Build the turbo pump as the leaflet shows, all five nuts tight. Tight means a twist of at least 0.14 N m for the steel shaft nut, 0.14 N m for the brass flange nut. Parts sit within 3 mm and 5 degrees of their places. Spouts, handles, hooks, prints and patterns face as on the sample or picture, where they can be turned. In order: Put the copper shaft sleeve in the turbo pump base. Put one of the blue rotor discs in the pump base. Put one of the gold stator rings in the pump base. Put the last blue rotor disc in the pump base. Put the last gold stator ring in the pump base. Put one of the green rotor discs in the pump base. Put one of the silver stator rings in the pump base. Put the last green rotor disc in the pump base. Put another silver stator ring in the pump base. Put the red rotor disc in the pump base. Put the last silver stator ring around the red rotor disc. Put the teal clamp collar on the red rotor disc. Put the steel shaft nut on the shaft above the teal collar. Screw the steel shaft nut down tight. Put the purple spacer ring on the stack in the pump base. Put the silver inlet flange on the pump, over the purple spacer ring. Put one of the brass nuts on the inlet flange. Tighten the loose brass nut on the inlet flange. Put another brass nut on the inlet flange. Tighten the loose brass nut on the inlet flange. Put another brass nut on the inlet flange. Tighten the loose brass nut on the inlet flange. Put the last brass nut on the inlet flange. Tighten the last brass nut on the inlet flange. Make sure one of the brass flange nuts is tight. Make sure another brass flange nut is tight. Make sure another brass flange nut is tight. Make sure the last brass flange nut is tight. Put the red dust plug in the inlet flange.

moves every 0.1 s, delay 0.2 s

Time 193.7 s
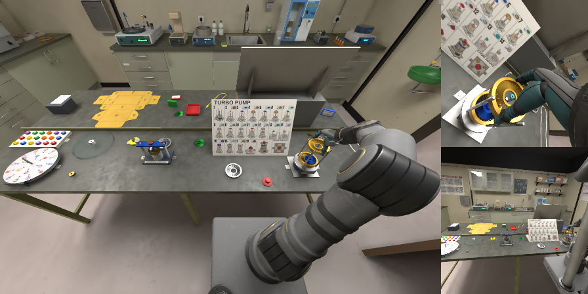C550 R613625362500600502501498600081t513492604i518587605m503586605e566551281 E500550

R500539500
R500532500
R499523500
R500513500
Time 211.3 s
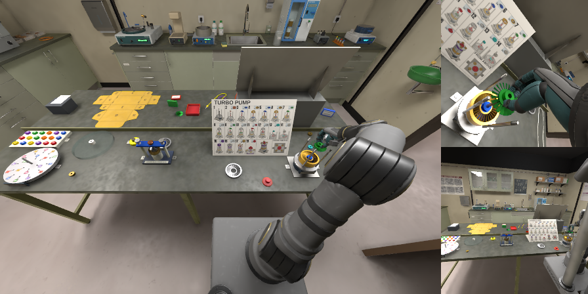C550 R614621362500600506500494600016t513523604i517553605m504551605e560550285 E500550

R500515500
R500519500t500503500i500497500m499500500
R500523500m500501500
R500529501t501503500
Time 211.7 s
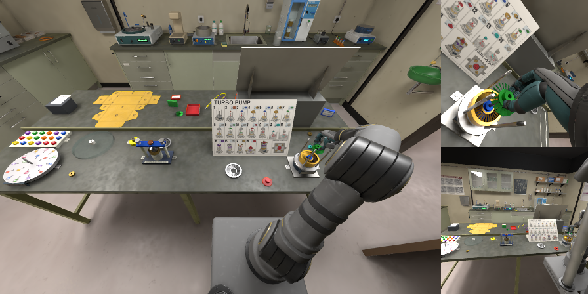C550 R614626362500600506500494600017t513522604i517553605m504551605e562551286 E500550

R500533501i500498499
R500532501
R500526500
R500517500t500503499
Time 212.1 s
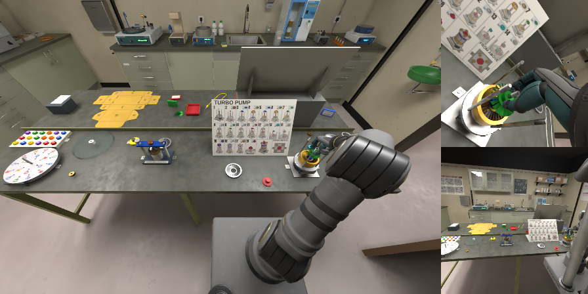C550 R614636362500600506500494600018t513522605i518553606m504551605e564553288 E500550

R500508501
hold
hold
R500500500
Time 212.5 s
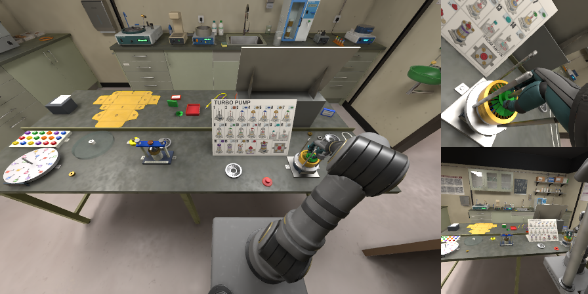C550 R614641362500600506500494600018t513522605i518553606m504551605e567555290 E500550

Rt500504500m500499500
Rt500503500
Rt500501500i500499500m500499500
Rt500499500i500501500m500501500
Rt500498500i500501500m500502500
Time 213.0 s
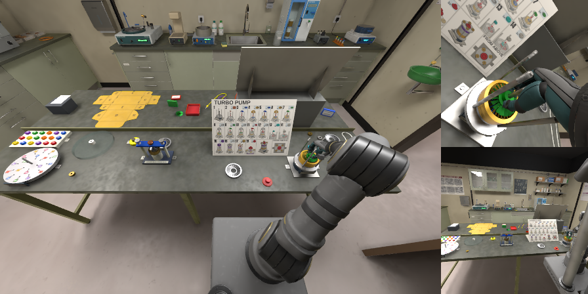C550 R614642362500600506500494600017t513522605i518553606m504551605e567555290 E500550

Rt500497500i500502500m500503500
Rt500497500i500503500m500504500
Rt500495500i500507500m500508500
Rt500491500i500511500m500513500
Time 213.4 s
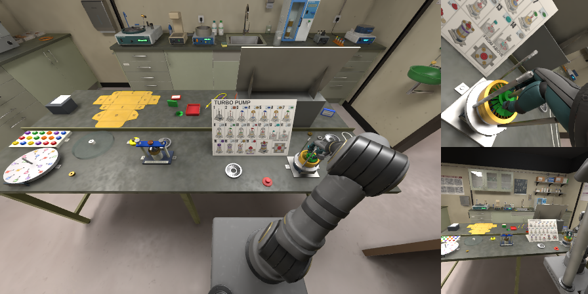C550 R614642362500600506500494600022t512520605i518555606m504553605e567555290 E500550

Rt500486499i500515499m500516500
Rt500483499i500517499m500518500
Rt500482500i500518500m500518500
Rt501482498i500515500m500518500
